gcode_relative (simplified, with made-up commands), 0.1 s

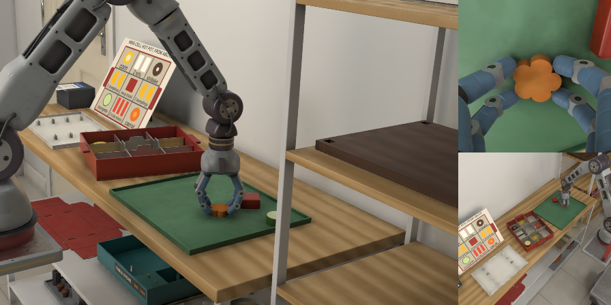R 805 -103 25, 0 0 -100, 86 -51 0, 34, tips 19 -25 147, 18 26 146, -18 26 146, -18 -25 146. Base. Camera -50 -1326 657, 55 77 -31, 82 -57 4

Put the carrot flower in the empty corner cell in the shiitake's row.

G91 G1 X-0.1 Y0.0 Z1.2 A0.0 B0.0 C0.0 S31.1
